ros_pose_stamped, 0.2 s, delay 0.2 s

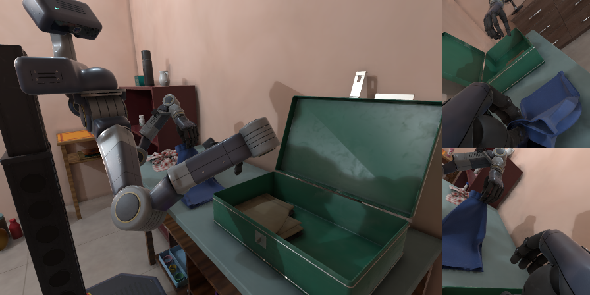R 389 -403 202, 22 41 -88, 42 78 47, 41, tips 15 19 124, 21 75 126, 4 75 125, -13 75 122, -28 77 110. L 428 -10 169, 1 -21 -98, -3 98 -21, 0, tips 16 -44 122, 21 -58 125, 5 -56 125, -12 -52 122, -27 -54 109. Base. Camera -28 -923 450, 55 79 -28, 81 -58 -3
right_pose: {position: {x: 0.3891, y: -0.4027, z: 0.2019}, orientation: {x: 0.238, y: 0.941, z: 0.235, w: 0.058}}
right_gripper: {position: 0.0409}
right_thumb: {thumb_x: 0.0147, thumb_y: 0.0191, thumb_z: 0.1243}
right_index: {index_x: 0.0213, index_y: 0.0749, index_z: 0.1257}
right_middle: {middle_x: 0.0038, middle_y: 0.0751, middle_z: 0.1253}
right_ring: {ring_x: -0.0127, ring_y: 0.0753, ring_z: 0.1219}
right_little: {little_x: -0.0277, little_y: 0.0772, little_z: 0.1096}
left_pose: {position: {x: 0.4279, y: -0.0098, z: 0.1694}, orientation: {x: -0.015, y: 0.995, z: -0.104, w: 0.002}}
left_gripper: {position: 0.0000}
left_thumb: {thumb_x: 0.0162, thumb_y: -0.0444, thumb_z: 0.1219}
left_index: {index_x: 0.0208, index_y: -0.0583, index_z: 0.1255}
left_middle: {middle_x: 0.0045, middle_y: -0.0563, middle_z: 0.1251}
left_ring: {ring_x: -0.0123, ring_y: -0.0520, ring_z: 0.1220}
left_little: {little_x: -0.0272, little_y: -0.0536, little_z: 0.1092}
base: {forward: 0.0000, left: 0.0000, turn_left: 0.000}

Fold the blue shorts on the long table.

right_pose: {position: {x: 0.3880, y: -0.4085, z: 0.2034}, orientation: {x: 0.238, y: 0.941, z: 0.234, w: 0.058}}
right_gripper: {position: 0.0411}
right_thumb: {thumb_x: 0.0149, thumb_y: 0.0192, thumb_z: 0.1243}
right_index: {index_x: 0.0213, index_y: 0.0746, index_z: 0.1256}
right_middle: {middle_x: 0.0038, middle_y: 0.0748, middle_z: 0.1253}
right_ring: {ring_x: -0.0127, ring_y: 0.0751, ring_z: 0.1219}
right_little: {little_x: -0.0276, little_y: 0.0770, little_z: 0.1095}
left_pose: {position: {x: 0.4276, y: -0.0157, z: 0.1747}, orientation: {x: -0.015, y: 0.994, z: -0.105, w: 0.002}}
left_thumb: {thumb_x: 0.0186, thumb_y: -0.0663, thumb_z: 0.1109}
left_index: {index_x: 0.0199, index_y: -0.0413, index_z: 0.1185}
left_middle: {middle_x: 0.0048, middle_y: -0.0489, middle_z: 0.1217}
left_ring: {ring_x: -0.0123, ring_y: -0.0527, ring_z: 0.1219}
left_little: {little_x: -0.0270, little_y: -0.0536, little_z: 0.1092}
base: {forward: 0.0000, left: -0.0002, turn_left: 0.000}
